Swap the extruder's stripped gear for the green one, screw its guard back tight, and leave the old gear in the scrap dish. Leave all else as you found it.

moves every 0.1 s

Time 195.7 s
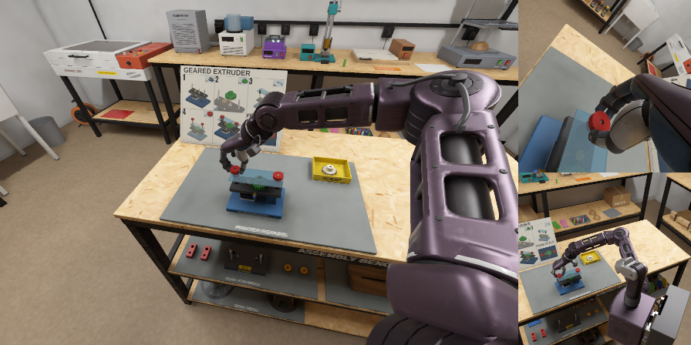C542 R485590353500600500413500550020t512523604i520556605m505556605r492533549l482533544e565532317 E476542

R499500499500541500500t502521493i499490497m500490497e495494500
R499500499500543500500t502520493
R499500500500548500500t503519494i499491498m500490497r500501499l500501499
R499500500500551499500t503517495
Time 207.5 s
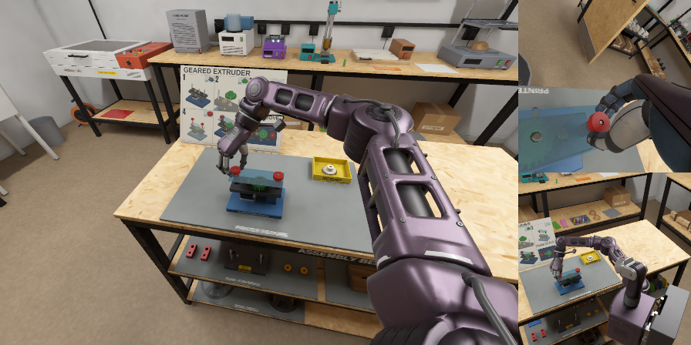C542 R485590353500600500420500440025t512520605i520558605m505558605r491534556l482533550e550546324 E476542

Rt502520493i499492497m499492496l500500498
Rt503527489i498487496m500488495r500500497
R499499498500502500500t503525490l501500498
R499499498500518500500t503526490i498487496m500488495r500500498l501501498
R499499499500538500500r500500498e532490491
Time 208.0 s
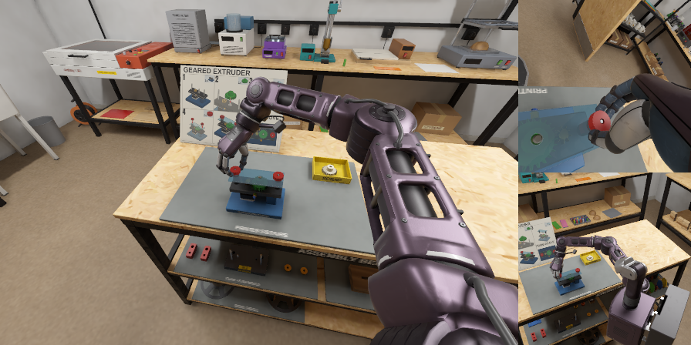C542 R485590353500600500414500449021t513523604i520556605m505556604r491533553l482533547e553546323 E476542

R500499499501548500500m499489496r500500498l500500498
R499499499501550500500r500500498l500500498
R499499499500548501500e520475487
R499499499500543501500r500500498l500501498
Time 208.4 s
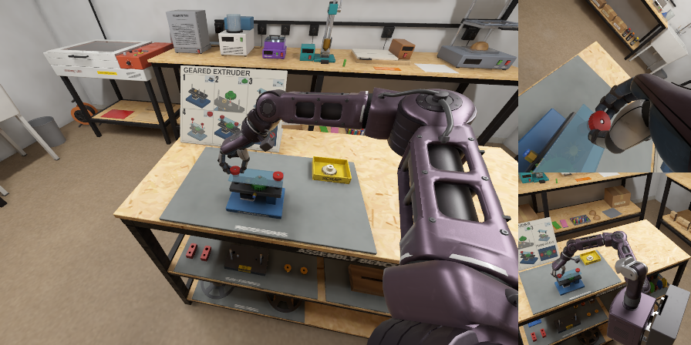C542 R485591353501600500402501520020t513523604i520556605m505556604r492533550l482533545e565537318 E476542

R499499499500541500500e503477492
R499499499500541500500t502525490r500501498e499492498
R499499499500542500500
R499499500500545500500t503524491l500501499
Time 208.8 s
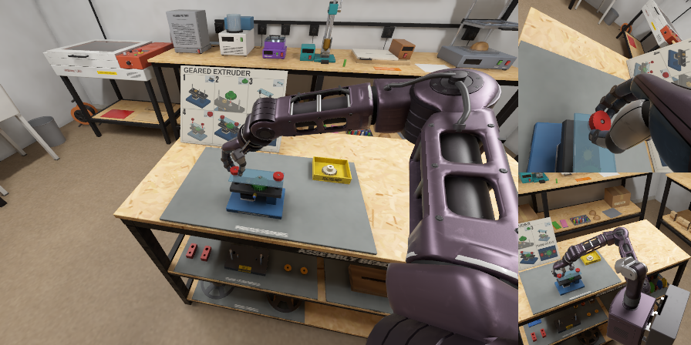C542 R485591353501600500431501572020t512523604i520556605m504556605r492534548l482534543e564531317 E476542

R499499500500549500500
R499499500500551500500e466488506
R499499500500552500500t503523492i498488497m500490496r500501499e455479502
R499500499500552500500t503522492i499489497e444468495
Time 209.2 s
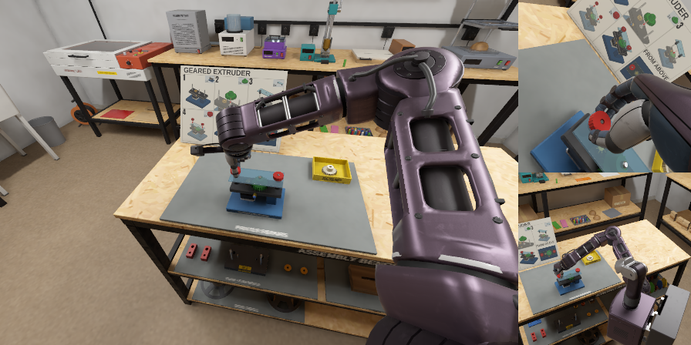C542 R485591353500600499499501600021t512523604i520556605m504556604r492534548l482535543e549524319 E476542

R500499499500552499500e439467488
R500499499500552499500t503521493m500491497r500501499e437473484
R500499500501551499500t502518495i498491498m500493498e444487486
R500499500501534500500t501507498i499496499m500497499
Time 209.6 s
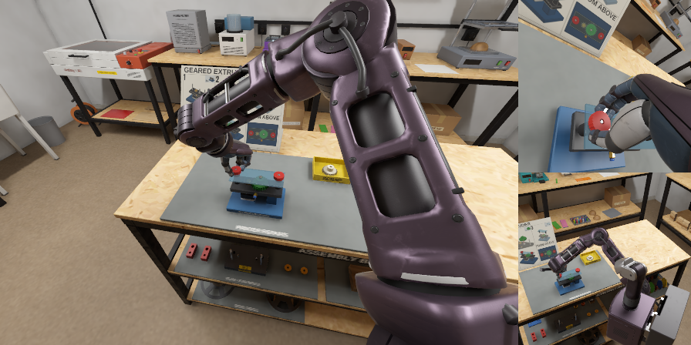C542 R486590353500600500569500572021t512523604i521556605m505556605r492536547l482535543e524514313 E476542

R500499499500512500500t500500499i500501500m500501500r500499500
R501499499500485500500t501498500i500503500m500503500
R500499499500462500500t501496500i500505500m500505500e525489498
R500499498500451500500t500498500m500504500e541496503
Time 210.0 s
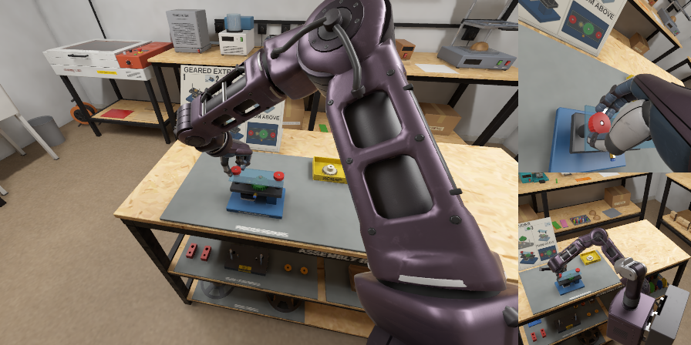C542 R486590354500600500557500582027t513519604i520559605m505559605r492535547l482535543e527512312 E476542

R500500498500449500500i500502500m500501500e555513510
R499500498500448500500t500498500r500500502l500499502e564529514
R499500499500448500500t500499500m501500500r500499503e564540512
R500499499500448501500i500501500r500499506l501498505
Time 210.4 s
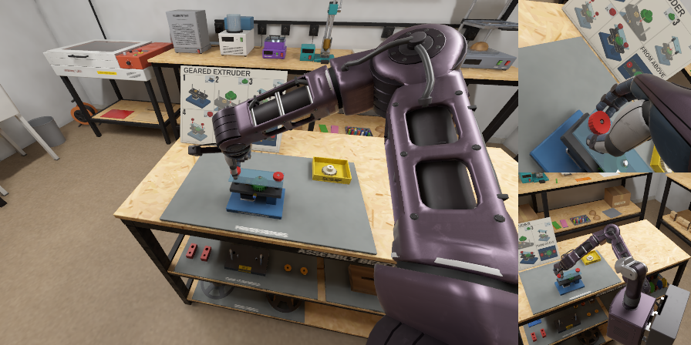C542 R485591353501600499484501599031t512517604i520561605m505560605r492534549l482534544e551523317 E476542

R500499499500449501500l500500503
R499498498500452501500m500501500l500500502
R499499499500455501500r500500502l500500501
R499499500501456501500r500500502l501499503e514523502
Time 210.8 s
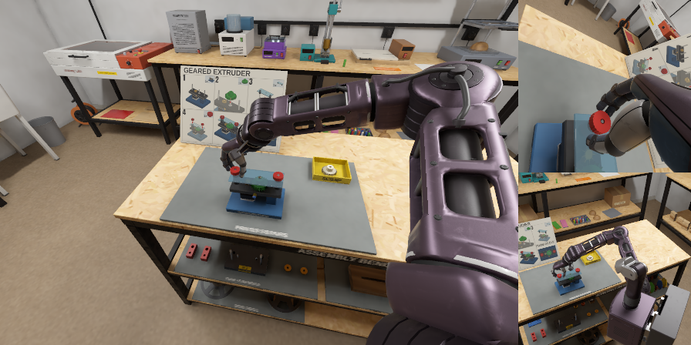C542 R485591353501600499423502563032t512517604i520562605m505561605r492534553l482534547e564530317 E476542

R499499501501457501500
R500499500500457501500
R500499499500454501500r500500501l500500501
R499500499500450500500
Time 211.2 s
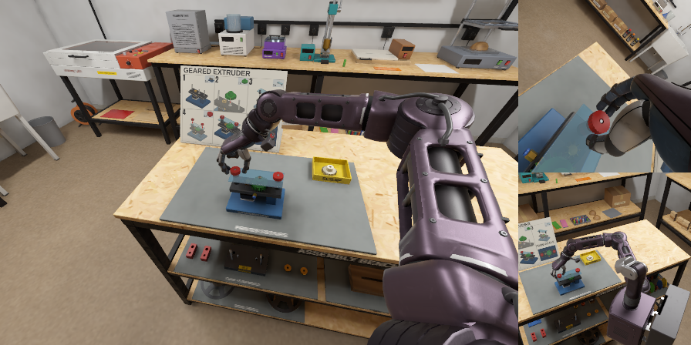C542 R485590353500600500400500502032t512517604i520562605m505562605r492534555l482533550e564542320 E476542

R499500499500449500500
R498500498500452501500t500504500i499496500m500496500e462507511
R499499498500469500500
R499499499t500504500i500496500m500496500
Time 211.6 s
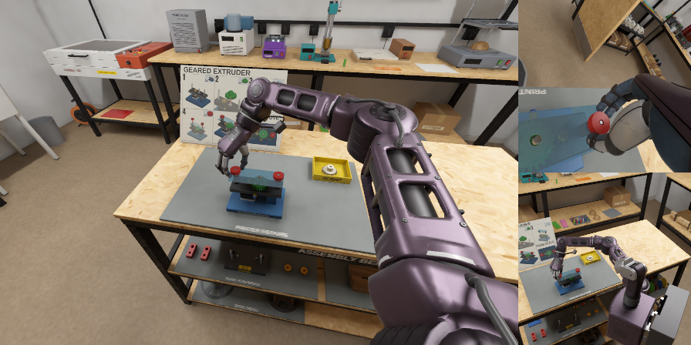C542 R485590353499600500419499442027t513519604i520559605m505559605r492534556l482533550e551545324 E476542

Rt500499500i500501500m500501500
Rt501506499i500498500m500498500r500500499l500500499
Rt502517495i499493498m500493497r500500498l500500498
Rt503527490i498487496m499487495r500500497
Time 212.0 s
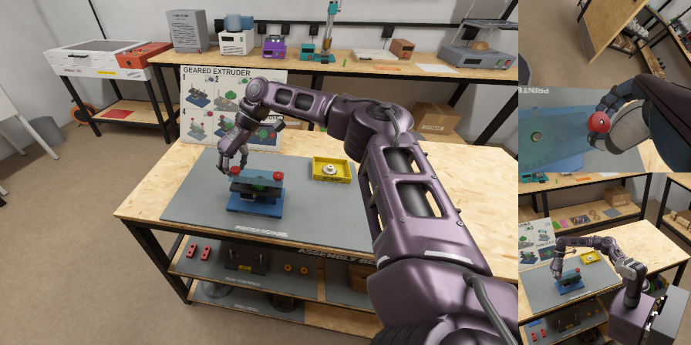C542 R485590353500600500420500441023t513522604i520557605m505557605r492534555l482533549e550545324 E476542

R499499499500503500500i499488496l501500498
R499499498500521500500t502525491i499488497r500500498l501500498
R499499498501541500500m500489496r500500498e535488490
R500499498501549500500r500500498l500500498
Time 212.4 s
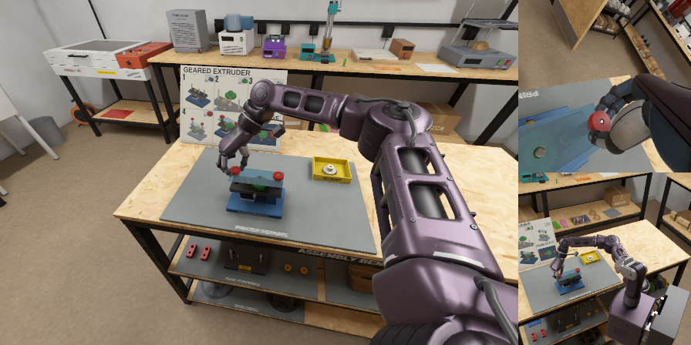C542 R485591353501600500405501468021t512523604i520556605m504556604r492533552l483533547e557543322 E476542

R500499499500551500500t503525490i498488496r500500498l500500498
R499499499500547501500t504524491m500489496r500500498
R499499499500543501500t504523492i498489497r500500498l500500498e505471490
R499499499500540500500t504522492m500490496r500501498l500501498e499475493
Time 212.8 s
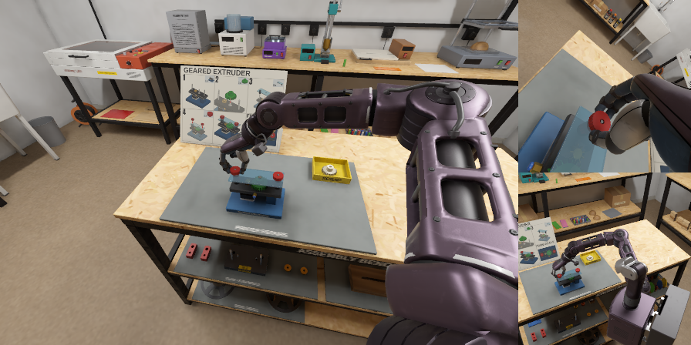C542 R485591353500600500408500538021t512523604i520556605m505556604r492533550l482533545e565533317 E476542

R499499499500539500500i498490497e498492498
R499499499500540500500t503521493m500491497e496507504
R499499499500544500500r499501499l500501499
R499500500500550500500
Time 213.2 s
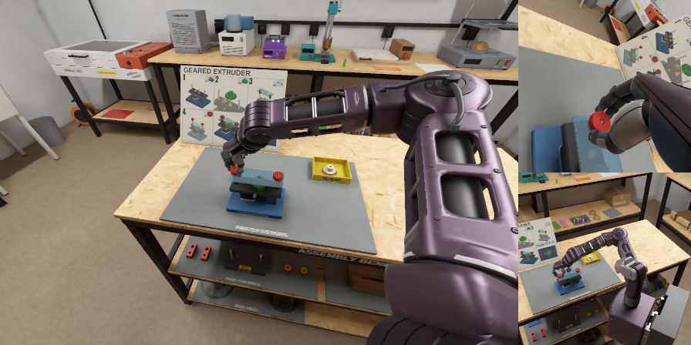C542 R485591353500600500447501584021t512523604i520556605m505557605r492534548l482534543e562532318 E476542

R499500499500551500500e463483505
R499500499500551500500t503520493i498491497r500501499e452470500
R499500499500552499500e441462493
R500499499500552499500r500501499e437465487
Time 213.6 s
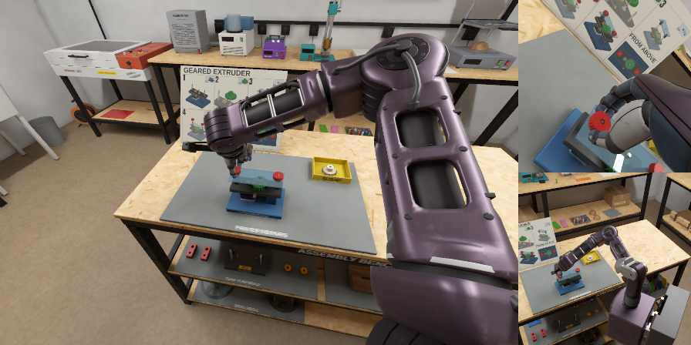C542 R485591353500600499520501598021t512523604i520556605m505557605r492535547l482535543e542520318 E476542

R500499499500552499500t504521493i499490497m500490496e438475484
R500499499500550499500t503518495i499491498m500492497e443486485
R500499499500532499500t500507498i500497499m500497499
R500499499500510500500t499499500i500501500m500501500
